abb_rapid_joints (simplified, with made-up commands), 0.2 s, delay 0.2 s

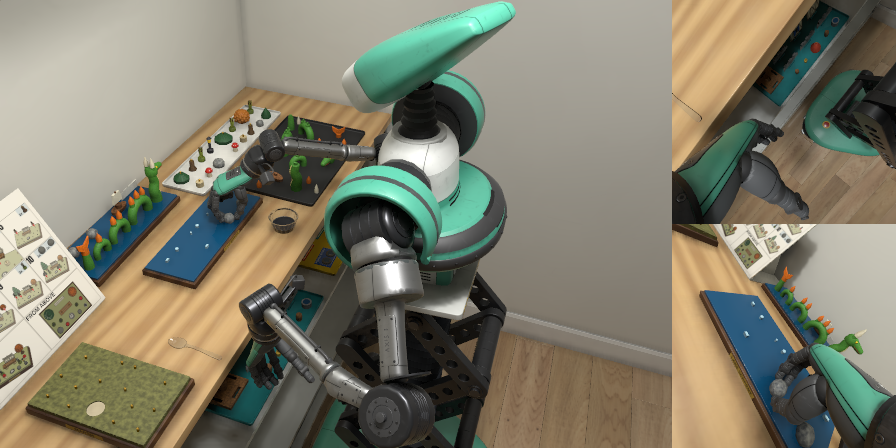R joints 31 32 -36 109 34 -68 13, 510 -88 42, 8 3 -100, 86 51 8, 20, tips 15 27 124, 24 63 126, 6 61 125, -10 43 56, -22 42 51. L joints -34 45 9 140 45 -95 13, 181 268 -28, -61 10 -79, -74 26 61, 96, tips 15 12 123, 21 -106 124, 4 -106 125, -13 -107 122, -28 -104 102. Torso joints 292. Base. Camera -190 1032 1035, 27 -74 -62, -94 -35 1
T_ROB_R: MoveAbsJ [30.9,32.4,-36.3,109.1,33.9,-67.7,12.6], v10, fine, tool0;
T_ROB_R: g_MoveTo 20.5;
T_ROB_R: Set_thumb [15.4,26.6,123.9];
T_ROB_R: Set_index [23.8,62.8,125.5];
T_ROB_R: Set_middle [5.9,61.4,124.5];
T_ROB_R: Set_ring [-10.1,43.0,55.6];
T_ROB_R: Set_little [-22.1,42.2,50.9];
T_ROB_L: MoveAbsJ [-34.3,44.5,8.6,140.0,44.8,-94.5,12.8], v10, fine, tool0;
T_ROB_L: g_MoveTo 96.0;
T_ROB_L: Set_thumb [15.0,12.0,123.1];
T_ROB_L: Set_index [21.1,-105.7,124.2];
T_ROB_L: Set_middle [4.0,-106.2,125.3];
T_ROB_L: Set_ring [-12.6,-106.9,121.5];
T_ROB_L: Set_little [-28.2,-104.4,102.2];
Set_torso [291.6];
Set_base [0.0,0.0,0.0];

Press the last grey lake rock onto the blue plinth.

T_ROB_R: MoveAbsJ [30.5,32.7,-36.2,108.8,34.6,-66.9,11.9], v20, fine, tool0;
T_ROB_R: g_MoveTo 5.0;
T_ROB_R: Set_thumb [16.4,43.1,119.4];
T_ROB_R: Set_index [22.8,52.8,122.5];
T_ROB_R: Set_middle [5.9,54.4,122.1];
T_ROB_R: Set_ring [-10.2,43.1,55.2];
T_ROB_R: Set_little [-21.7,42.3,51.0];
T_ROB_L: MoveAbsJ [-34.2,44.5,8.6,140.0,44.8,-94.5,12.8], v10, fine, tool0;
Set_base [0.0,0.1,0.0];
